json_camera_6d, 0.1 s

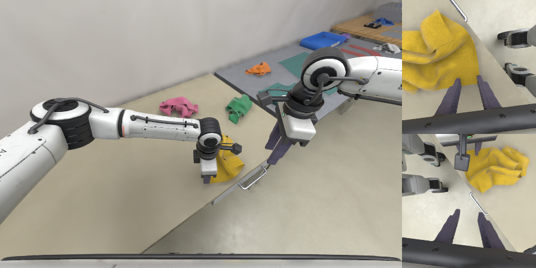R 216 59 455, -1 68 73, 19 -72 67, 45. L 21 161 583, 0 64 77, 4 77 -64, 40. Base. Head 0 50. Camera 1369, 0 -64 -77
{"right": {"position": [0.216, 0.059, 0.455], "rotation": [-0.981, -0.146, 0.125, 0.192, -0.719, 0.667], "gripper": 0.045}, "left": {"position": [0.021, 0.161, 0.583], "rotation": [0.999, -0.033, 0.028, 0.043, 0.765, -0.642], "gripper": 0.040}, "base": [0.000, 0.000, 0.000], "head": [0.001, 0.874]}

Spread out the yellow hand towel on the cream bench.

{"right": {"position": [0.216, 0.059, 0.455], "rotation": [-0.981, -0.146, 0.125, 0.192, -0.719, 0.667], "gripper": 0.045}, "left": {"position": [0.021, 0.165, 0.587], "rotation": [0.999, -0.032, 0.027, 0.042, 0.766, -0.642], "gripper": 0.040}, "base": [0.000, 0.000, 0.000], "head": [0.001, 0.873]}
